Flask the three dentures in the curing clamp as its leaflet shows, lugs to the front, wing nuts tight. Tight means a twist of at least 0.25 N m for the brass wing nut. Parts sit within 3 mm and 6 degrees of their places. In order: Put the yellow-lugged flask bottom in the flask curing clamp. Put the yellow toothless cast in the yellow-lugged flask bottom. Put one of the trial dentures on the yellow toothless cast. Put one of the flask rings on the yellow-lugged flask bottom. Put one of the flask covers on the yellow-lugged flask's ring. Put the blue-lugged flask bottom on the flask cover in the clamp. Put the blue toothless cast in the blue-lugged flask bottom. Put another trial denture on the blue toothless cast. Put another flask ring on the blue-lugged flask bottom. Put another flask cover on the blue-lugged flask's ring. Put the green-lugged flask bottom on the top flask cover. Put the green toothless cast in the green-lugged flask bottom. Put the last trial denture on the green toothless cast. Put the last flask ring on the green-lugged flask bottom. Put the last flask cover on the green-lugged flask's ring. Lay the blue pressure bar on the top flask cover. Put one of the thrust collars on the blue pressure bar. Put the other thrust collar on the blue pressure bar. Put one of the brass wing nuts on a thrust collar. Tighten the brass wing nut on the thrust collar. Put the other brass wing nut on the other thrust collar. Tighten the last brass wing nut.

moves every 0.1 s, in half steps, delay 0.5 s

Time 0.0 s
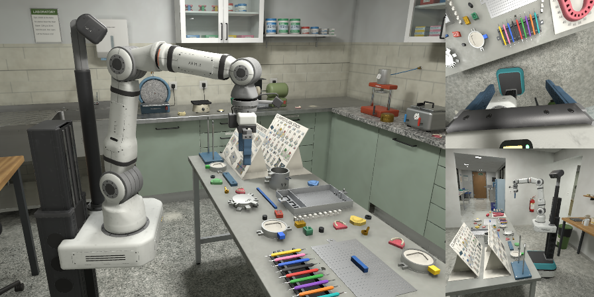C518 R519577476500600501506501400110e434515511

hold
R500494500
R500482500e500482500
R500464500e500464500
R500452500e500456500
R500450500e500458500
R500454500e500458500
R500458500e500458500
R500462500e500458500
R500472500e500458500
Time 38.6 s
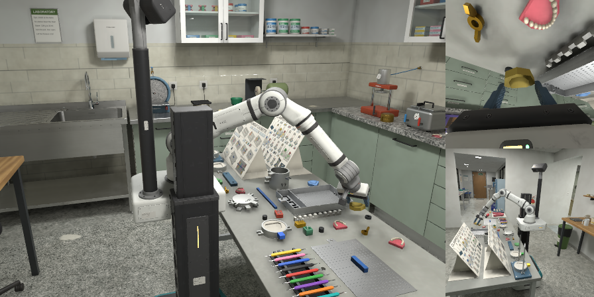C518 R644657571545578545419514557064e550550562

R453422598461444469500
R448426597461444469500
R444430598461444469500
R443432600461444469500
R440434600459444467500
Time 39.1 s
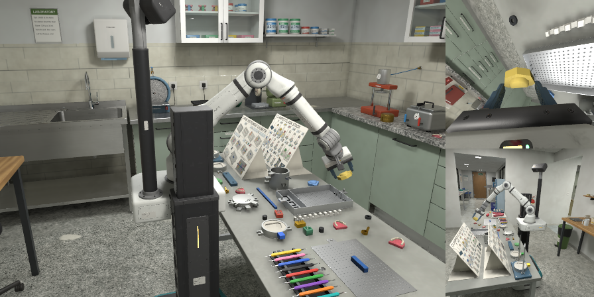C518 R634633596548577542415552502064e536527578

R437438600458444469500
R437440600459446470500
R434444600459446470500
R431446600458444472500
R431450597459446473500
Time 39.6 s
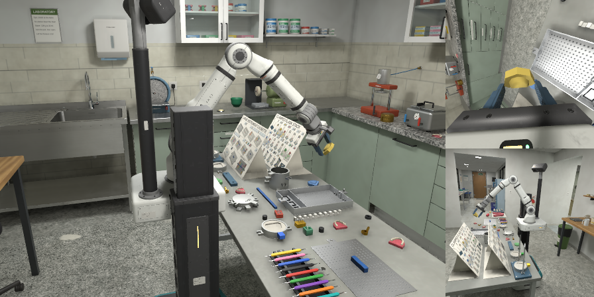C518 R619614622551577539448563442064e517511591

R431454594459448473500
R428460595459448473500
R426460595458448472500
R421464596457448473500
R420466598454446473500
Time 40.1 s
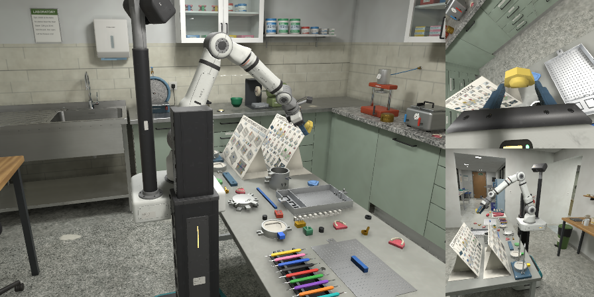C518 R601599648554576536504540408064e498502598

R417470598454444473500
R414472598454444473500
R413478597454446473500
R412482598452446475500
R410486597452446475500
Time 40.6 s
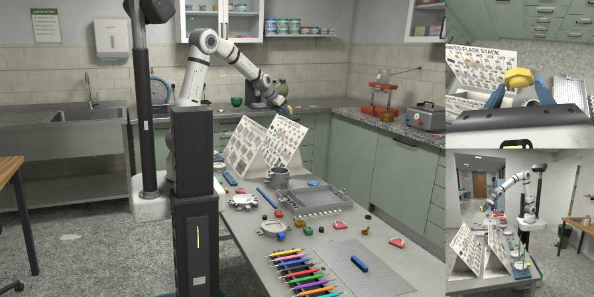C518 R581588673557575533553496415064e485499602

R410490594452448475500
R434494565467462483500
R471498528
R497498503499496499500
R503498497500500500500
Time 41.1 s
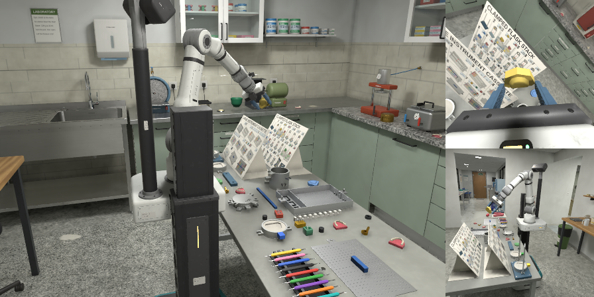C518 R558581699560574529579451463064e479500610

hold
hold
R474500525487484493500
R434502565465462484500
R406506590451450476500
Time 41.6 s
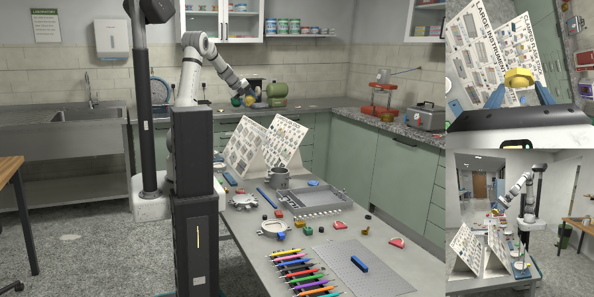C518 R544579713562573528577436498064e476501617

R401510594448448476500
R404516588450448478500
R404524585450446478500
R403534584448446476500
R402540581447448478500
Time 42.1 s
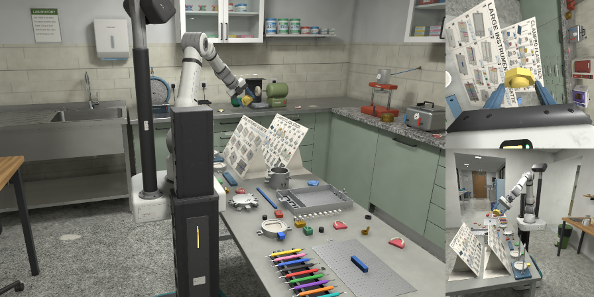C518 R538579719562573528572433516064e475503621

R408554575448448479500
R413566570447448481500
R427580558447448481500
R442592545451452482500
R464596527461462486500
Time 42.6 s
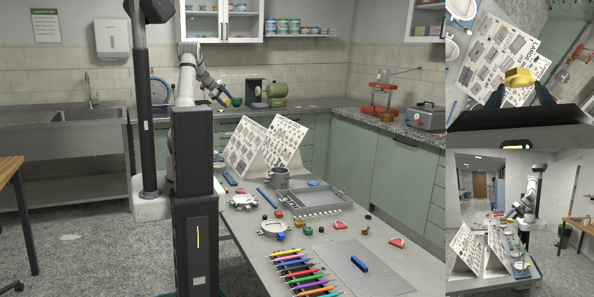C518 R511585742566572524534444575064e467513641

R483592512473474491500
R497586503487486496500
R500582500496494499500
R499582499
R499582499
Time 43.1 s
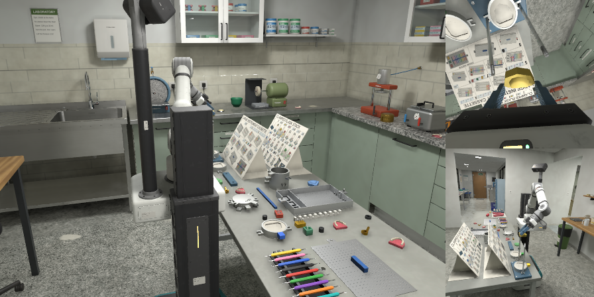C518 R490604759569570520485486598064e457531661

R501582499
R501582499
R500582500
R500580500
R499566499
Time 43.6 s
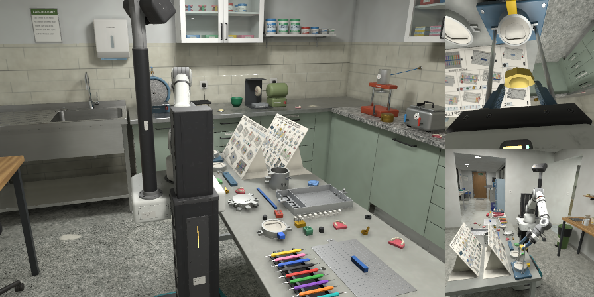C518 R488628761569569520472500596064e455542669

R500546497
R500526500
R500514500
hold
hold
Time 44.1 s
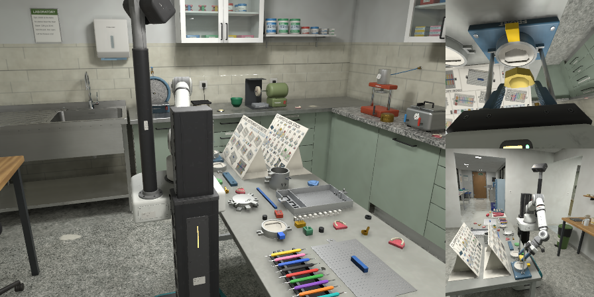C518 R488650761569569520472500596064e454554675

hold
hold
hold
hold
hold
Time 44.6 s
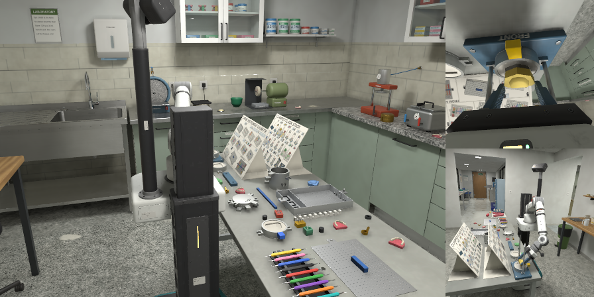C518 R488658761569569520472500596064e454559677

R516510501507500493500
R528520505512500487500
R521522503508500488500
R507516501
R499508499
R499508499
R497508497
R494508497
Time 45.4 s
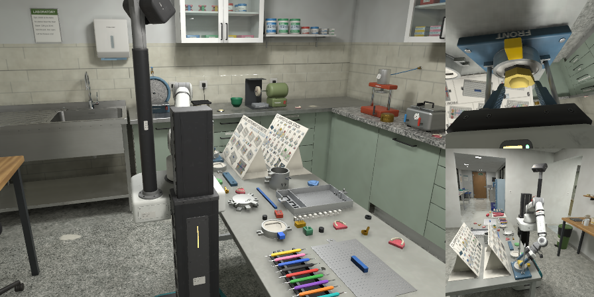C518 R491660762572565523472497596064e454561678

R497510497499502507500
R501512499498502514500
R504510501495500517500
R504510501496498516500
hold
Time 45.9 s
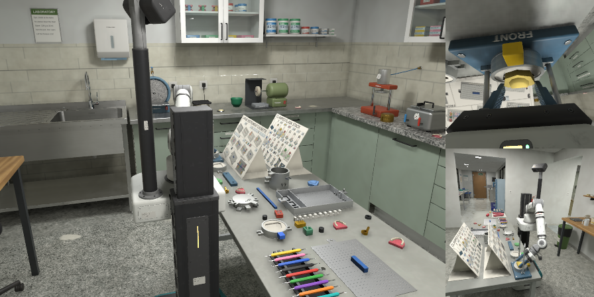C518 R492662762574563524472497596064e454563679

hold
hold
R500492500501498499500
R496476499503498494500
R489470498505500488500
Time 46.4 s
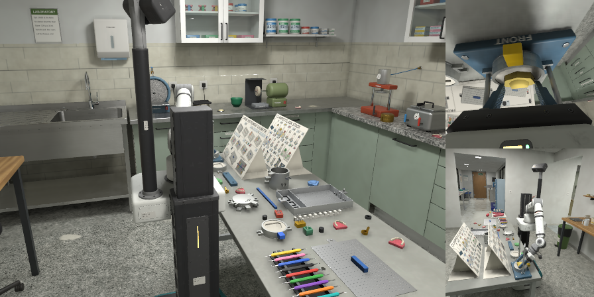C518 R491663761567571521473497596063e456562679

R484478496505500486500
R487488499504500487500
R493492499503500491500
hold
hold
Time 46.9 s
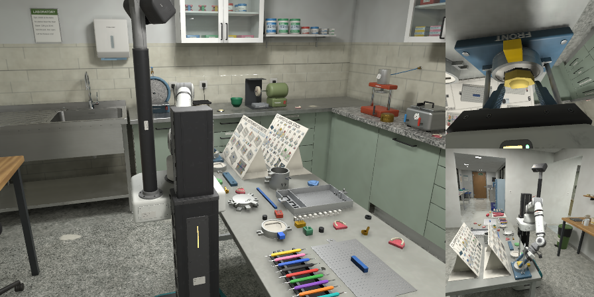C518 R491660761569569522472496596063e456560678

hold
hold
hold
hold
hold
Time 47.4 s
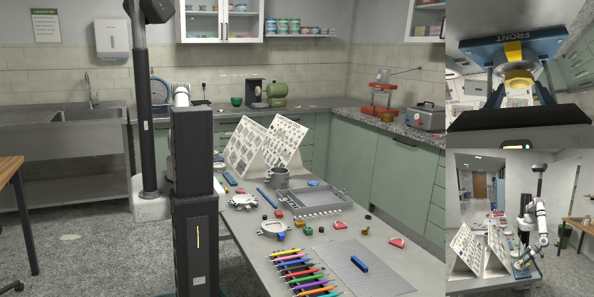C518 R488658761574563524472496596064e452560677

R514508502500502500500
R526514505
R521516503500502500500
R506512500
R499510499
R499508499
R499506499
R496506499
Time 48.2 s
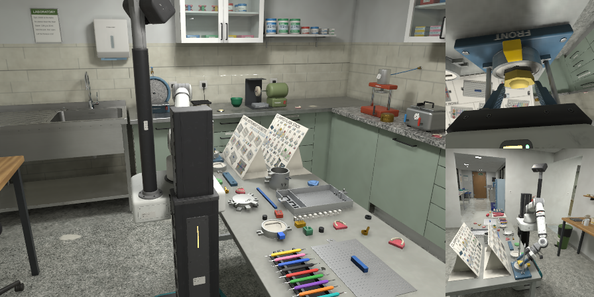C518 R491660761574563523473496596064e454562678

R497510497497500509500
R500510497496500513500
R504512498495500517500
R504516498496500516500
R504514498498500511500
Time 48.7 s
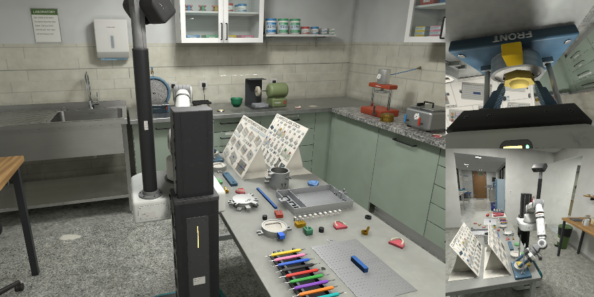C518 R492662762575562523473496596064e454564679

hold
R504512498
hold
hold
R500496497500500497500
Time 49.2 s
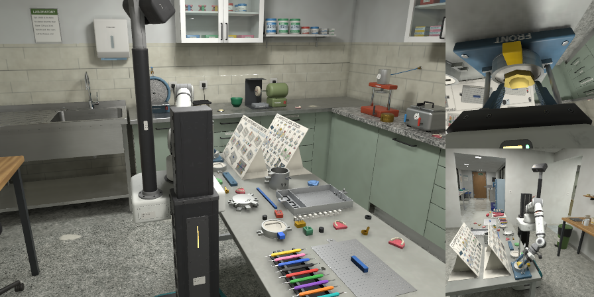C518 R491663762568570521474496596064e456562679

R496480499501500493500
R490472496504500487500
R484476496505500486500
R486488498504500487500
R493494499
R499496499500500497500
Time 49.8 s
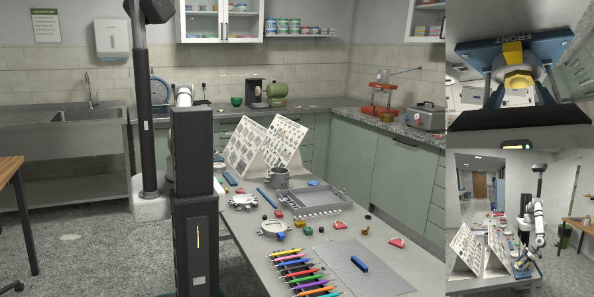C518 R491662761568571521473497596064e456561678

R500496500501500499500
hold
hold
hold
hold
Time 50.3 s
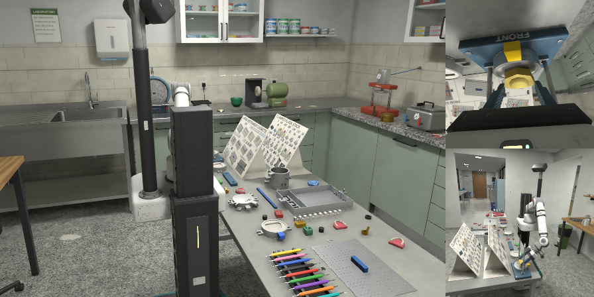C518 R488658761574563523473496596064e453560678

hold
R513508501
R524516503500502500500
R520518502
R507512501
R499508499
R499508499
R497508497
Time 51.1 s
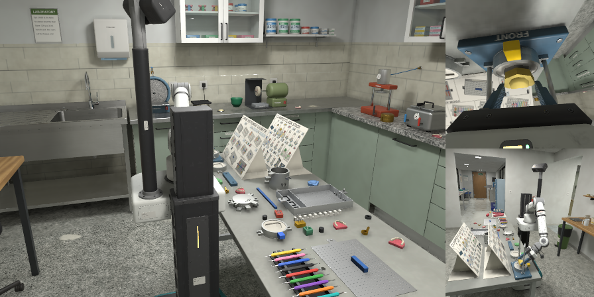C518 R489658761574563523473496596064e453561678

R494506497
R497506497497500506500
R501508499496500513500
R506508500496500516500
R506508500496500516500
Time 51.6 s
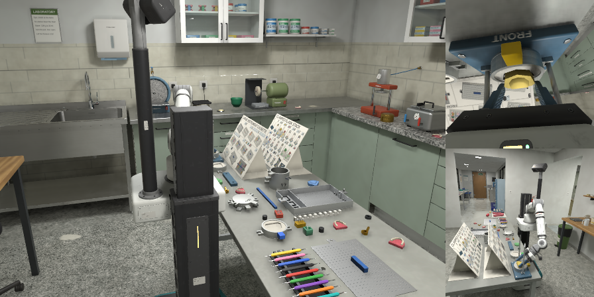C518 R492662762574563523474496596064e454564679

hold
hold
hold
R503504500
R503502500501498501510
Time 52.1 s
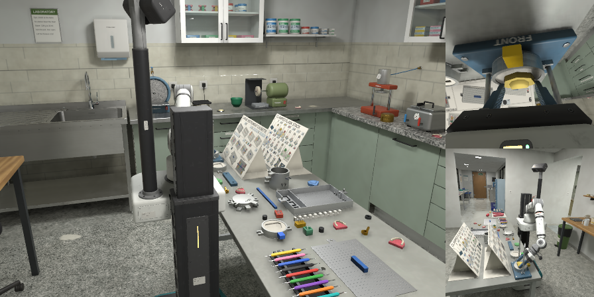C518 R491663761570569521474496597064e456563679

R501502501501498501508
hold
hold
R501500496
R498488496
R496474496
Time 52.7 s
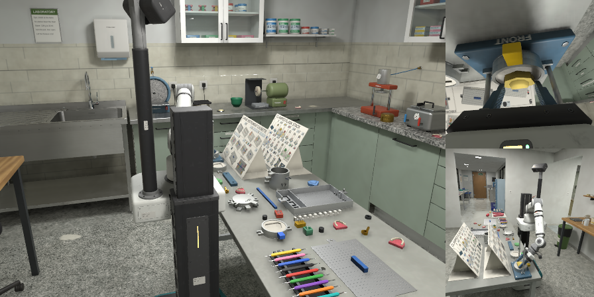C518 R491663761567572520474497597064e457562679

R496476499
hold
hold
hold
hold
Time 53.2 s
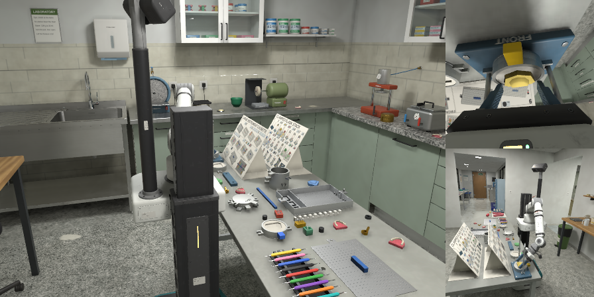C518 R491663761567572521474496596072e457561678

R481490491503506506494
R463482482507512510500
R451472471510514512500
R452466458510516515500
R459452435513524521500
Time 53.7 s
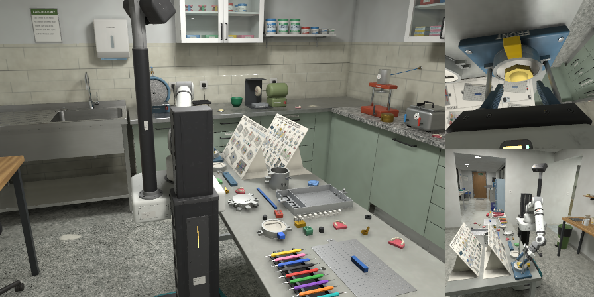C518 R491660761566572521474496596072e456559677

R467440412515530525500
R494434398515532528500
R522436395515534528500
R547440399512536528500
R565442407511536526500
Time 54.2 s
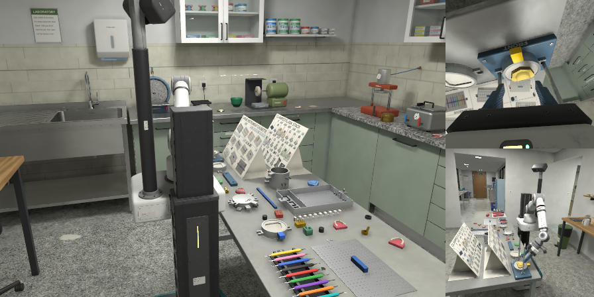C518 R481654755562576520484488598066e453550673

R580444416509536525500
R592448425509538525500
R601450433508538524500
R607450441505538524500
R610450449504538523500
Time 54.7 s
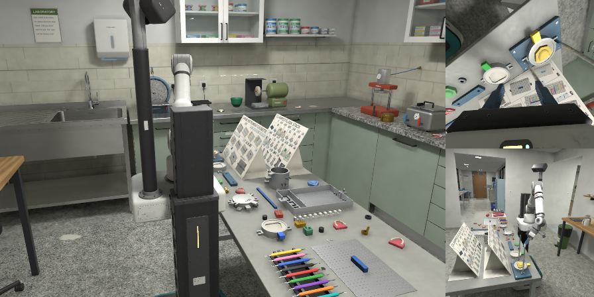C518 R482638730547587515517474595066e459523654

R612452454504538523500
R612450456502538521500
R612448459501540520500
R609444456501540520500
R603444454498538520500
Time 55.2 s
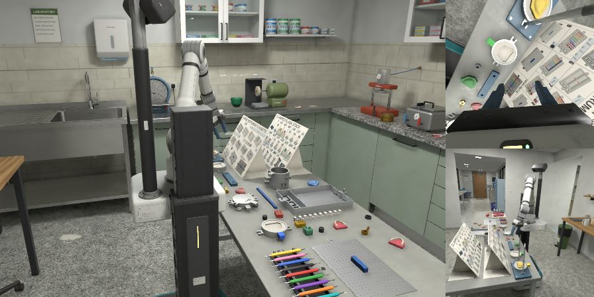C518 R507624710530595510554474580066e474510635

R592442449496536519500
R576446448496532516500
R554460457496524510500
R533474471497514506500
R514490485497506503500
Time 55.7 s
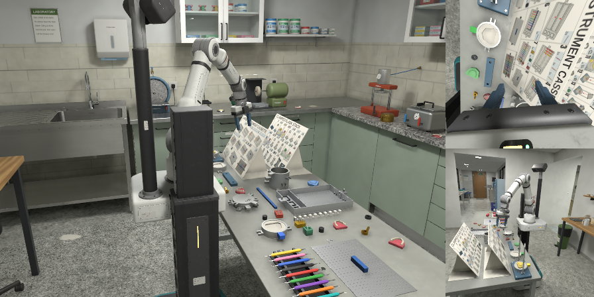C518 R536610699513599504583487554066e488508626

R504496496
hold
hold
hold
B497500500
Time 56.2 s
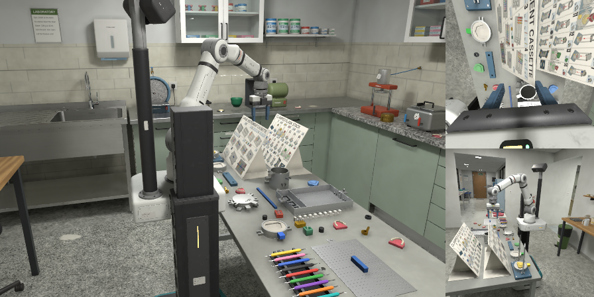C518 R554598688500600500595500532066e496509622

B490500500
B479500500
B469500500
B461500500
B455500500
B452500500
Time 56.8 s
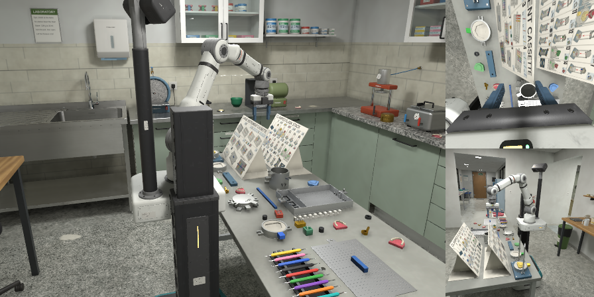C518 R555598687500600499595500532066e497509622

B451500500
B454500499
B460500499
B467500499
B477500499
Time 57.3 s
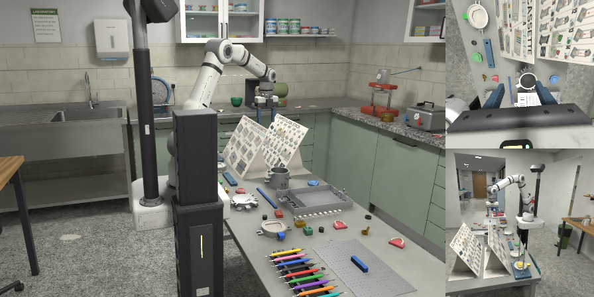C518 R559598670500600499595500532066e502509605

B489500499
hold
hold
hold
hold
